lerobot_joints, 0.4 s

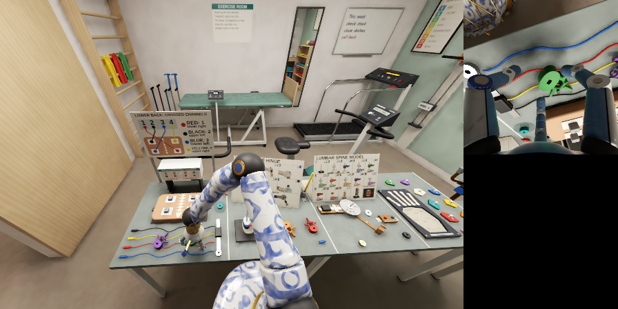R joints -3 55 41 117 -76 32 61, 397 268 41, 8 9 -99, 78 62 12, 74, tips 0 -45 146, 39 23 146, -39 23 146. Torso joints 574. Base. Camera 26 138 852, 78 -12 -61, -15 -99 0
{"j1.pos": -3.5, "j2.pos": 55.4, "j3.pos": 41.3, "j4.pos": 116.6, "j5.pos": -76.3, "j6.pos": 31.6, "j7.pos": 61.5, "grip.pos": 52, "thumb_x.pos": 0.0, "thumb_y.pos": -44.7, "thumb_z.pos": 146.4, "index_x.pos": 39.0, "index_y.pos": 22.6, "index_z.pos": 146.5, "middle_x.pos": -38.7, "middle_y.pos": 22.8, "middle_z.pos": 146.3, "t1.pos": 574.2, "forward.pos": 0.0, "left.pos": 0.0, "turn_left.pos": 0.0}

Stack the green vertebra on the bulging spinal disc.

{"j1.pos": -5.5, "j2.pos": 57.5, "j3.pos": 38.5, "j4.pos": 115.7, "j5.pos": -80.0, "j6.pos": 29.8, "j7.pos": 64.7, "grip.pos": 52, "thumb_x.pos": 0.0, "thumb_y.pos": -44.9, "thumb_z.pos": 146.5, "index_x.pos": 38.8, "index_y.pos": 22.1, "index_z.pos": 146.5, "middle_x.pos": -38.9, "middle_y.pos": 23.0, "middle_z.pos": 146.3, "t1.pos": 574.4, "forward.pos": 0.0, "left.pos": 0.0, "turn_left.pos": 0.0}
